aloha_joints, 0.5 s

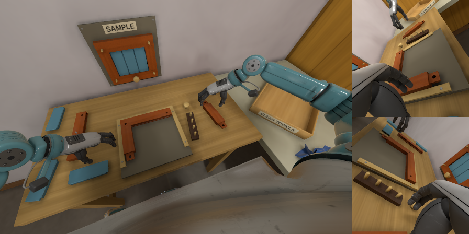R joints 36 67 -38 104 95 -62 -44, 434 -309 952, 0 0 -100, 44 90 0, 71, tips 15 4 124, 22 90 126, 4 90 125. L joints 21 53 -28 130 67 -71 -15, 359 181 950, 0 -1 -100, -44 90 0, 75, tips 15 -2 124, 21 -92 126, 4 -92 125. Torso joints 358. Base. Camera 119 -24 1403, 54 -19 -82, -33 -94 0
[0.372, 0.917, -0.481, 2.262, 1.166, -1.237, -0.255, 0.78, 0.015, -0.002, 0.124, 0.021, -0.092, 0.126, 0.004, -0.092, 0.125, 0.636, 1.169, -0.660, 1.809, 1.653, -1.082, -0.759, 0.74, 0.015, 0.004, 0.124, 0.022, 0.090, 0.126, 0.004, 0.090, 0.125, 0.358, 0.000, 0.000, 0.000]

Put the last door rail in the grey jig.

[0.333, 0.945, -0.360, 2.241, 1.012, -1.241, 0.054, 0.78, 0.015, -0.002, 0.124, 0.021, -0.092, 0.126, 0.003, -0.092, 0.125, 0.721, 1.074, -0.674, 1.592, 1.784, -1.369, -1.241, 0.74, 0.015, 0.004, 0.124, 0.021, 0.090, 0.126, 0.004, 0.090, 0.125, 0.357, 0.000, 0.000, 0.000]
